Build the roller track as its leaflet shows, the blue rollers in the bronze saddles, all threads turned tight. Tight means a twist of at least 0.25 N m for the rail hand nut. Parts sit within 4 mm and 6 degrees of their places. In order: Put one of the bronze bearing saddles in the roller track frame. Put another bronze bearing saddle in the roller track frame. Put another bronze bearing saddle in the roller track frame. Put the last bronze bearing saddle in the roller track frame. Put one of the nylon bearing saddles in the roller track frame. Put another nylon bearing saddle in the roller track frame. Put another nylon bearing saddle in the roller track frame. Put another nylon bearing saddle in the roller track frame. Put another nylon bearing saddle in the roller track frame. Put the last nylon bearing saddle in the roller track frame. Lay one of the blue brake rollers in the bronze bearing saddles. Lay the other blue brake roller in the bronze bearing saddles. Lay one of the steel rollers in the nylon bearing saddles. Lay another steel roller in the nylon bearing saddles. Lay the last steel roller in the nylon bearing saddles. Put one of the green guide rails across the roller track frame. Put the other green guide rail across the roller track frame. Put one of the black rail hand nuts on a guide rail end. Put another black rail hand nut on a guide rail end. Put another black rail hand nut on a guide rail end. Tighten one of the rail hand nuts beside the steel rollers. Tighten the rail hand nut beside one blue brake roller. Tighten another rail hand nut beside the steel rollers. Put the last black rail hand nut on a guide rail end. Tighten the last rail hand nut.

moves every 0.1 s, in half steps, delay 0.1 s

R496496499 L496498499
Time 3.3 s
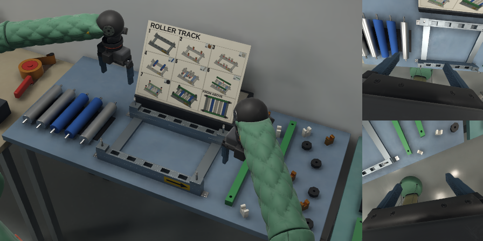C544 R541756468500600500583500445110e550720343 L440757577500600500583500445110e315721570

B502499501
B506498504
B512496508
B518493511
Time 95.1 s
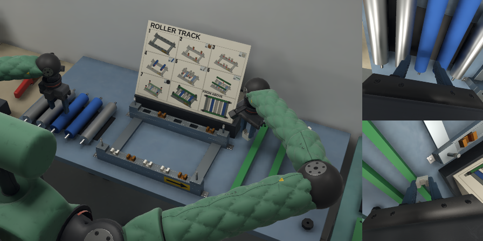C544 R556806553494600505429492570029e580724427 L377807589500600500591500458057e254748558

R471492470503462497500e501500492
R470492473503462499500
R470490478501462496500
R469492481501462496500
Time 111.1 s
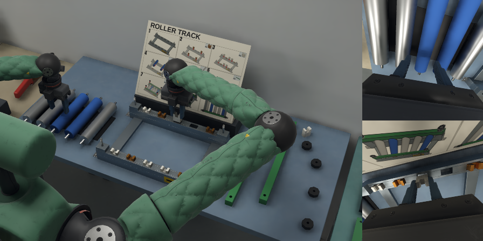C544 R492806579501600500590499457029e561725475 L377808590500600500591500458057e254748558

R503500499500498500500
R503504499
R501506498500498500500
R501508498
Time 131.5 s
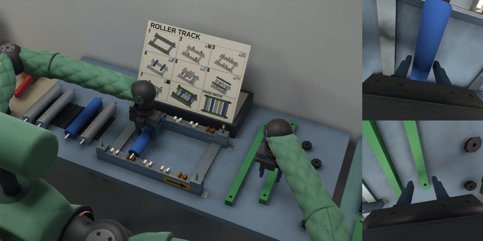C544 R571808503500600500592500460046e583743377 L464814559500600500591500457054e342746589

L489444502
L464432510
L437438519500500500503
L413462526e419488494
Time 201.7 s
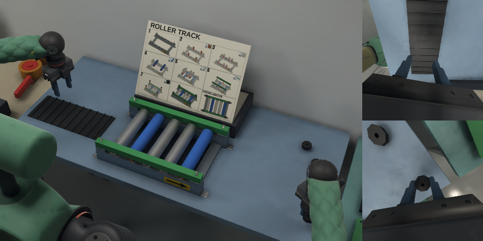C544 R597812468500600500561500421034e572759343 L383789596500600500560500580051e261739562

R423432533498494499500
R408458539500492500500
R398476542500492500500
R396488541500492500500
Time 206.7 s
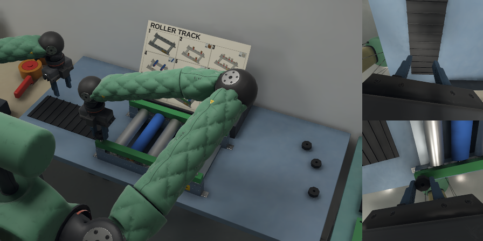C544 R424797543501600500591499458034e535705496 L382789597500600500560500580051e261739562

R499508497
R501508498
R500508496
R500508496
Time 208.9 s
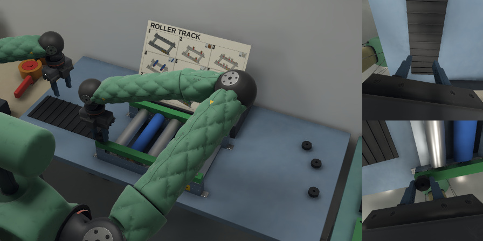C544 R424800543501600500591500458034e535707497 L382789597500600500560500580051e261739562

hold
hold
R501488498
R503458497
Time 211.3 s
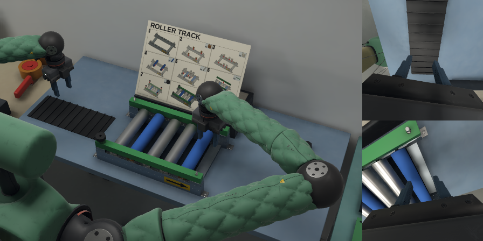C544 R523799537500600500580500440052e580723426 L382789597500600500560500580051e260739562

R615516491501506498500e510522463
R615516491501508498500e507520471
R611514491501508498500e506520479
R611514491500506500500e505518481
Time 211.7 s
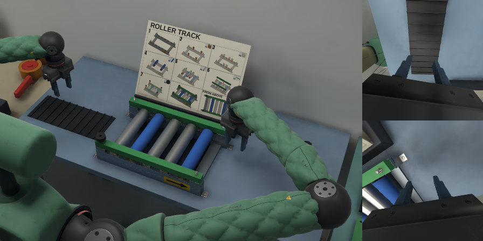C544 R547803536500600500577500436052e583728415 L383789597500600500560500580051e261739562

R611514491500506500500
R612514492501508498500
R611514491501508498500
R612514492501506498500e502512507
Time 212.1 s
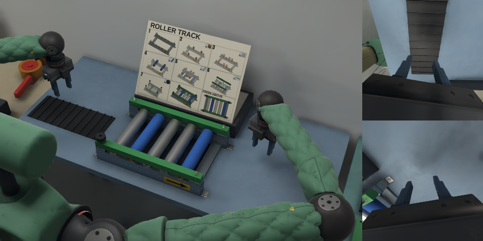C544 R571806534500600500573500432052e584732409 L383789597500600500560500580051e261739562

R612514492501506498500e501508509
R610512493501506498500e501510515
R612514492501508498500e500510522
R607514494501508498500
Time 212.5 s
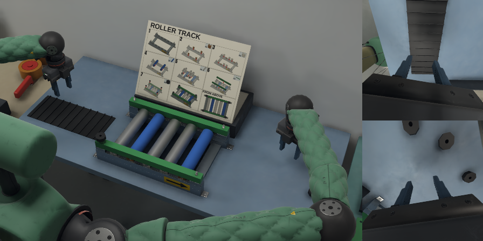C544 R595810532500600500570500429052e584735407 L383789597500600500560500580051e261739562

R596512494501506498500
R571508495501504498500
R546502496
R520498497
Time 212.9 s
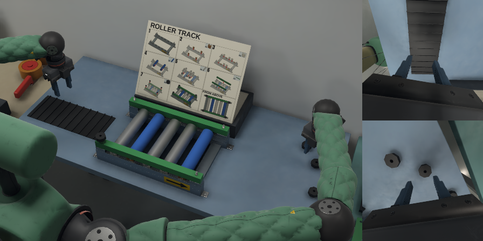C544 R616813531500600500567500426052e584737409 L383789597500600500560500580051e261739562

hold
hold
hold
R498496499
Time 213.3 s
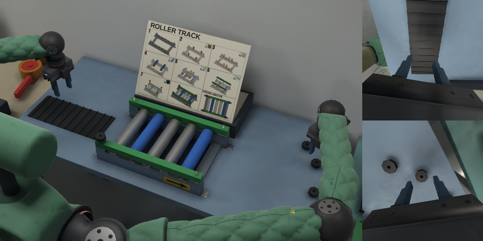C544 R619814531500600501567500425052e584737410 L383789597500600500560500580051e260739562

hold
R496496500
R493496502
hold
R496494500
hold
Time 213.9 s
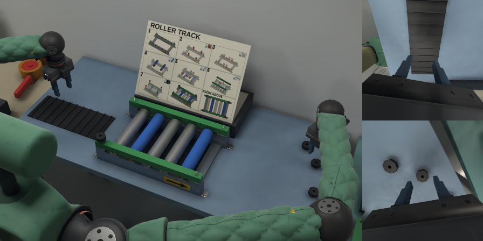C544 R618814531500600500567500425052e584737410 L383789597500600500560500580051e261739562

hold
R500518500
R500540500497500501500
R500546500
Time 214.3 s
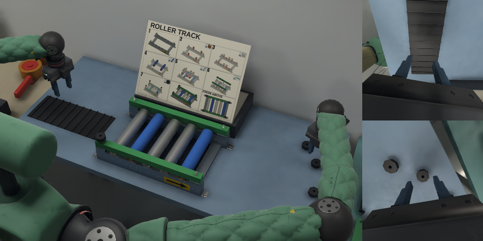C544 R618815532500600501567500425052e584738410 L383789597500600500560500580051e261739562

R500536500500500500500e498506527
R498520499e498504521
R496506499
hold
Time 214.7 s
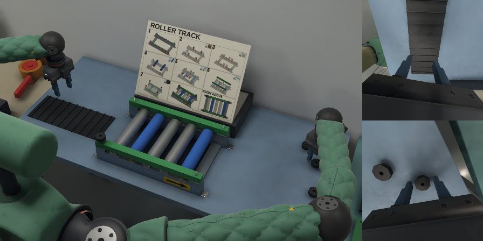C544 R619824532500600500567500425052e584739412 L383789597500600500560500580051e261739562

hold
R498496499500500500460
R498496499500500500460
R496496499500500500460
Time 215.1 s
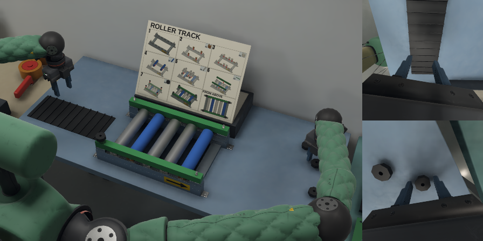C544 R619824532500600500567500425052e585740412 L383789597500600500560500580051e260739562

R496496499500500500460
R498496499500500500490
R498496499501500498490
R496490499501500498490
R490466498500500500500
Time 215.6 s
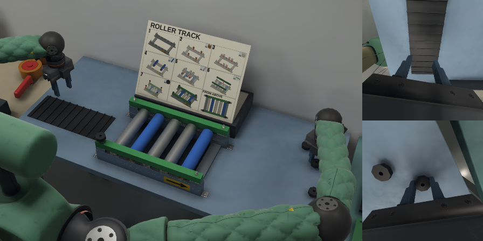C544 R619824532500600500567500425034e585740412 L383789597500600500560500580051e260739562

R477440500
R444438502500494500500
R409452503500488500500e497482501
R390468503500486500500e498484506
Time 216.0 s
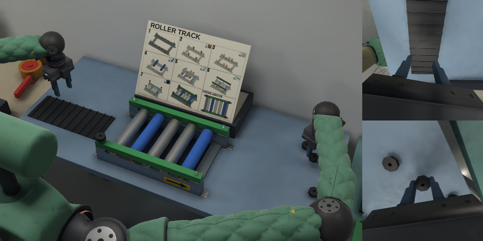C544 R613815532500600500568500427034e584737410 L383789597500600500560500580051e260739562

R383474504499488502500e498486512
R385478505499488502500
R384478507499486502500
R386478506500486500500
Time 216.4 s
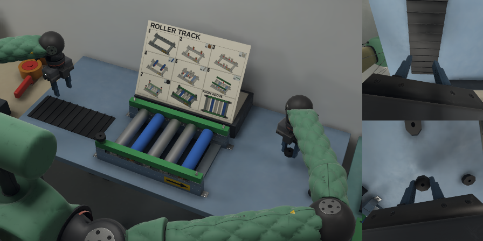C544 R590810533500600500574500433034e584734408 L383789597500600500560500580051e261739562

R382478506500488500500e496482528
R384478507499488502500
R385478509499488502500
R387482516499488502500e492482555
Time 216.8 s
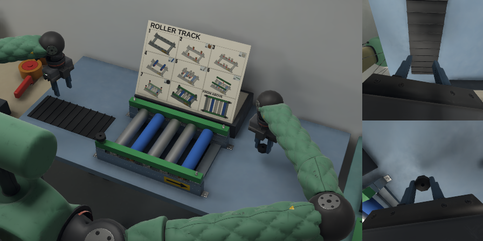C544 R566806535500600500580500441034e583731411 L383789597500600500560500580051e261739562

R390482524500488500500e489480568
R393482534500490500500e484478580
R394484541500494500500e481480589
R396486548499496502500e476480596
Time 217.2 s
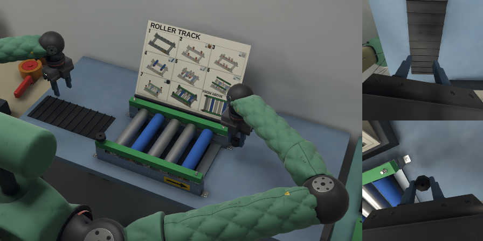C544 R542803540501600500585499448034e581727422 L383789597500600500560500580051e261739562

R397486557e470480604
R402488561502496501500e465484607
R403488561e462484605
R406490560500496500500e460492605
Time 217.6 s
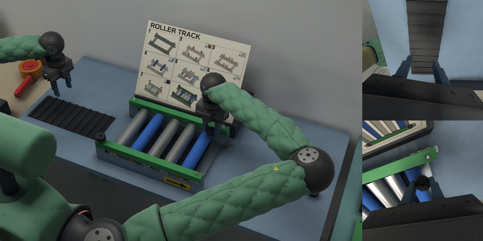C544 R521800552500600499586499450034e576722441 L382789597500600500560500580051e261739562

R403488561e451490610
R406490560502498501500e450492601
R406488560502496501500e447496598
R405488562e440498601
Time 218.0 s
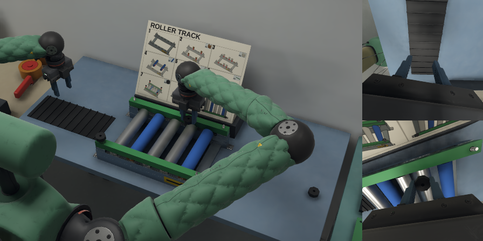C544 R501799566501600499588499452034e567718461 L382789597500600500560500580051e261739562

R406490560502496501500e437498596
R406490560502496501500e434500594
R406488560e430504593
R405488562500496500500e427508590
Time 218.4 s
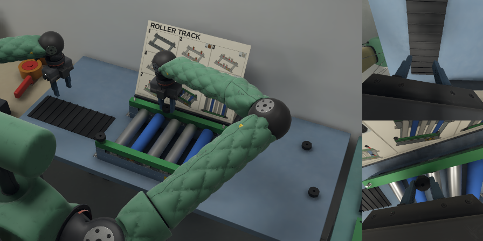C544 R480797580500600500589499454034e554716480 L382789597500600500560500580051e261739562

R408488561e425508585
R409488559502496501500e422508581
R415488555e422510575
R435496539502498501500
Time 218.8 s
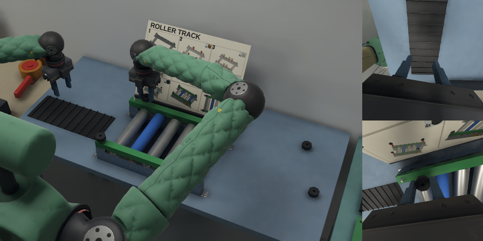C544 R460795593500600499590499456034e539715497 L382789597500600500560500580051e261739562

R459504523
R481508510
hold
hold
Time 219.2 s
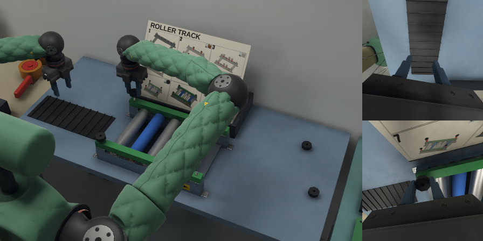C544 R450796600500600500590500457034e531716504 L382789597500600500560500580051e261739562

R501498496
hold
hold
R501496498
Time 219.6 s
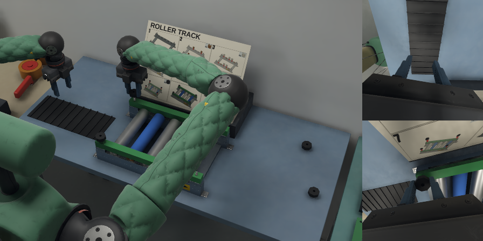C544 R450796600500600500590500457034e530717504 L382789597500600500560500580051e261739562

hold
R504496495
hold
hold
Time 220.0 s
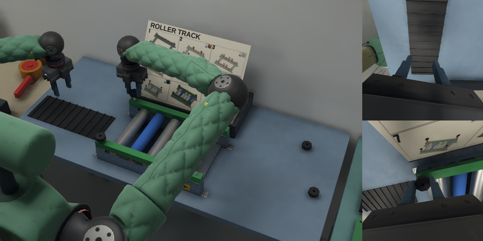C544 R450796600500600500590500457034e531717504 L382789597500600500560500580051e261739562

R501496496
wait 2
R500498496
R500502496
R500504496
R500506496
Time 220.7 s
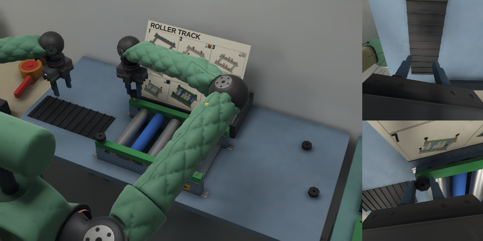C544 R450797599500600500590500457034e531717504 L382789597500600500560500580051e261739562

R500506496
R501506496
R501506496
R501506496
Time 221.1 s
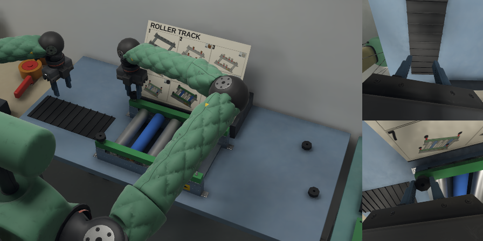C544 R450799599500600500590500457034e531718504 L382789597500600500560500580051e261739562

R501504498
R501500496
R501496496
hold
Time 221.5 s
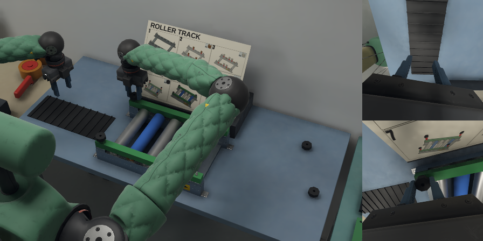C544 R450800599500600500590500457034e531718504 L382789597500600500560500580051e261739562

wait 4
R500496496500500500510
hold
hold
R501498498
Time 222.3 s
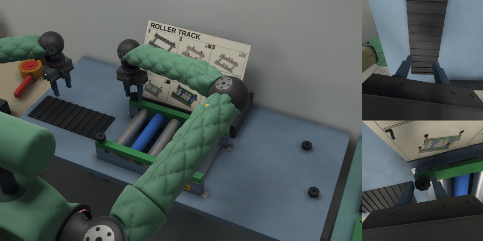C544 R450800599500600500590500457044e531718504 L382789597500600500560500580051e261739562

R503482499 L509498499500492500500
R503454497 L522498498500476500500
R521432489500500500508 L533496498500466500500
R547426477500502500500 L537496497500462500500
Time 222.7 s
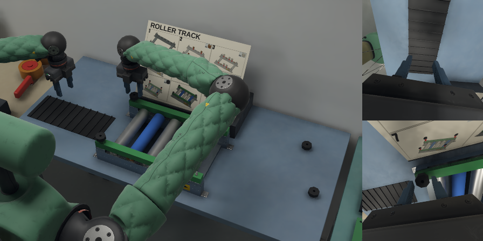C544 R450794599500600500590500457044e531717504 L385790597500600500551500586051e263739564

R576442469500504500500e539482459 L537496497500460500500
R592476462500506500500e550498453 L537496497502462501500
R601500460500508500500e555512451 L537496499500462500500
R599512459500506500500e555520451 L537498499500462500500
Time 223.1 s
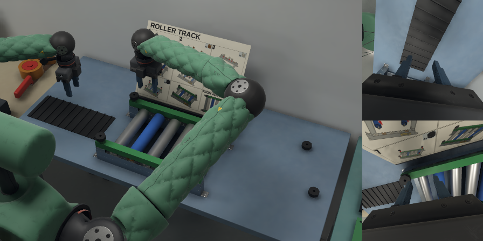C544 R467785593500600500589500454052e541711493 L393789597500600500524500597051e269737568

R601512460500506500500e554520448 L534498500500460500500
R600510457500506500500e551518447 L535496498500462500500
R602510458500506500500 L535496498500462500500
R599510459500506500500 L537496497502462501500e543490521
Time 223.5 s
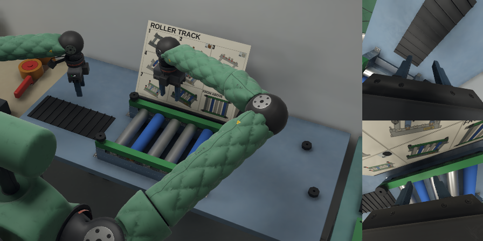C544 R488788584500600500587500450052e554714479 L400789597500600500496500600051e276736571

R602512458498506499500 L537498499502462501500
R602512458498506499500e540520447 L537496499501462498500
R601510460500506500500e538520446 L535496498501462498500
R599510459500508500500e533518448 L535496498500462500500
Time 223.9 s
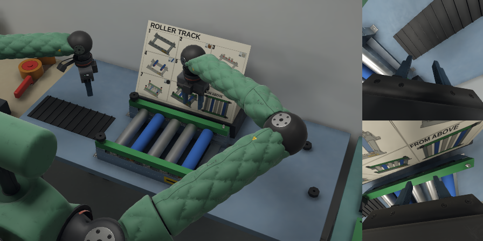C544 R510791576500600500584500446052e564717465 L408789598500600500468500595051e283733575

R603512456500508500500 L537498499500460500500
R602510458501506498500 L537498499500462500500
R604510459501506498500 L537498499500462500500
R601512462500506500500e522520455 L535496498500462500500
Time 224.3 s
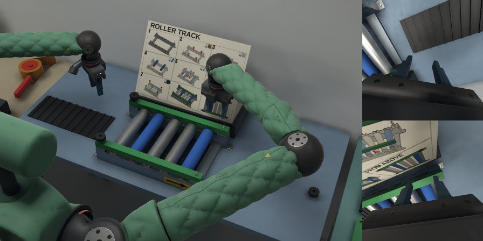C544 R531794568500600500582500442052e572721450 L416789598500600500442500582051e290732578

R602514464500506500500 L535496498500462500500
R600514468500506500500 L532496500500462500500
R603516471500506500500 L534498500500460500500
R604518476501506498500e510520478 L534498500501460498500
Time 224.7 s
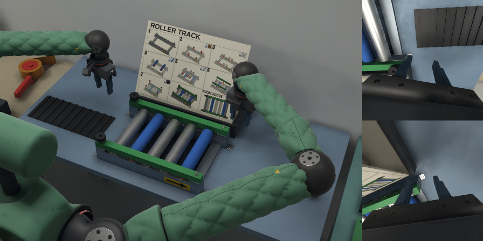C544 R553798561499600500579501439052e577725438 L423789598500600500422500562051e297731580

R604520480499508497500e507518488 L535498498501462498500
R600520485501508498500e505520498 L532498500500462500500
R599524487500506500500e504524501 L532498500500462500500
R602524490500506500500e502526511 L534498500502462501500
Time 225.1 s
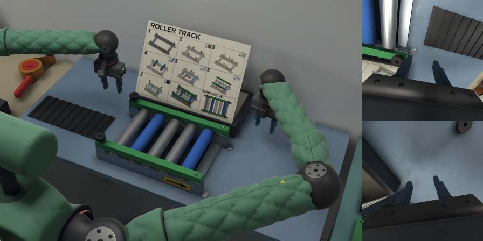C544 R575803557500600500576500435052e580729431 L431789598500600500407500537051e304729582

R604524491501506498500e501524515 L532498501502462501500
R602524492501506498500 L532496500500462500500
R598522491501506498500 L532498500501462498500e546496509
R597520492501506498500 L534498500501460498500e550492509
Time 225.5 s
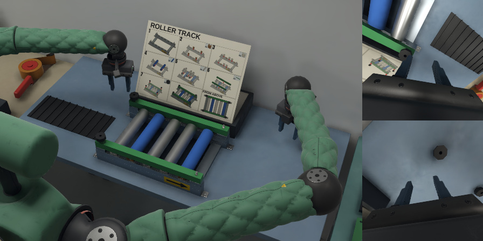C544 R598809555499600500573500432052e581733430 L439789599500600500400500510051e312728584

R582518493501506498500 L532496500500462500500
R562512496 L532496500500462500500
R534506496 L530498501501464498500
R511498498 L530498501501464498500
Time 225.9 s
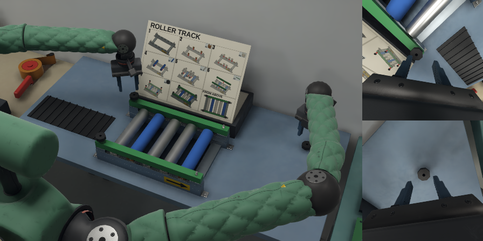C544 R614814554500600500571500429052e581736432 L446789599500600500402500482051e319725585

L522496500500472500500
hold
hold
L496498499501500498500
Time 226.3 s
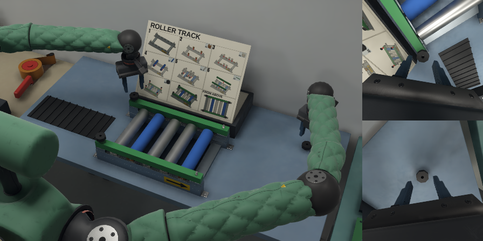C544 R615814554500600500571500429052e581737432 L450789599499600500406500466051e324725585

hold
L498498499
hold
hold
R494496500 L494498500
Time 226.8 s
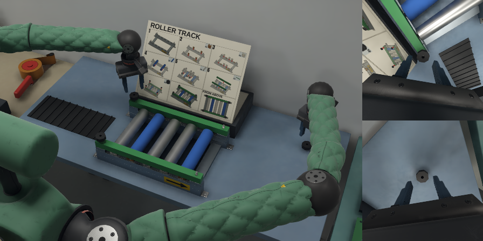C544 R615814554500600500571500429052e581737432 L451790599500600501406500466051e324725585

hold
hold
hold
L498498499
R498498499500502500500
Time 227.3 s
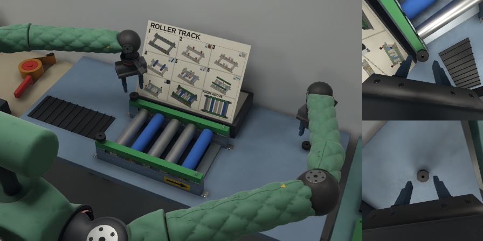C544 R614814554500600500571500429052e581737432 L450790599500600501406500466051e324725585

R498514499500510500500 L496514499
R498534499498520499500 L496536499
R499544497498516499500 L498544499
R498540499500508500500 L498538499
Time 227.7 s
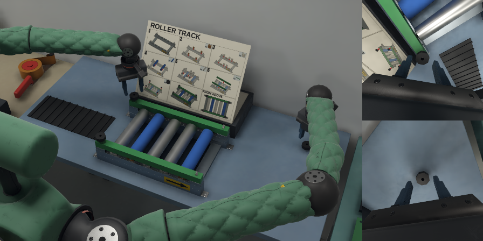C544 R614819554500600500564500423052e581738433 L450795599500600500406500466051e324727586

R499524497 L499522497498500499500
R497508497 L497512497
hold
R496496499
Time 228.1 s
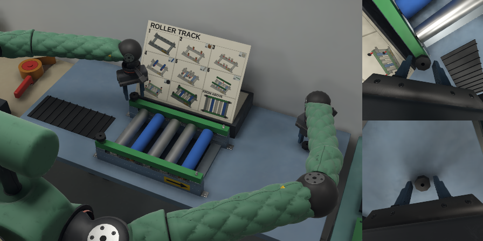C544 R615824554500600500563500422052e581741433 L450800599500600500406500466051e324730586

R496498499500500500460 L498498499500500500460
R498498499500500500460 L498498499500500500460
R498496499500500500460 L498498499500500500460
R498494499500500500465 L496496499500500500461
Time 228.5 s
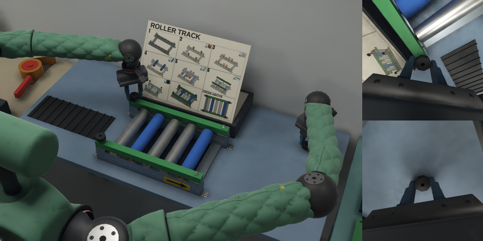C544 R615824554500600500563500422035e581741433 L450800599500600499406500466035e324730586

R496494499
R483480500501498498500e495494519
R463460501501496498500e495484513
R437448503500494500500e495480513
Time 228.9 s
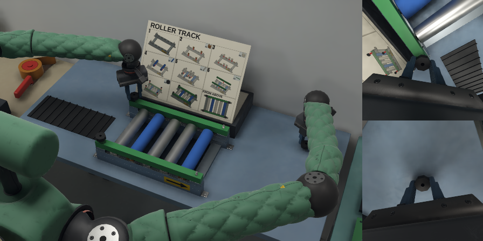C544 R613822554500600500563500423034e581740433 L450800599500600499406500466034e324730586

R418452503500494500500
R404452506500492500500
R404454506499492502500
R404452506499492502500
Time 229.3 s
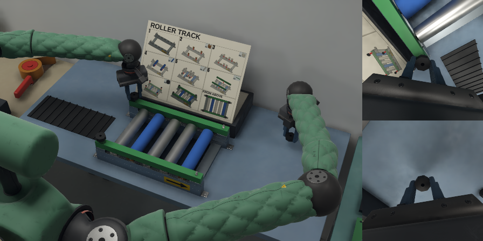C544 R595813556501600500567500426034e581735430 L450800599500600500406500466034e324730586

R402452505500492500500e492480521
R404454506500492500500e490476526
R404454506499492502500
R402456505497494501500
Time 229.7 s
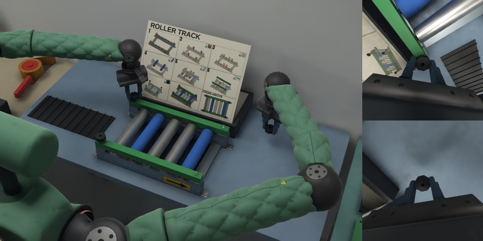C544 R575804557501600500571500430034e580729430 L450800599500600499406500466034e324730586

R401458507500494500500
R396464507500492500500e486484542
R397470505499490502500e485480539
R400478504499490502500
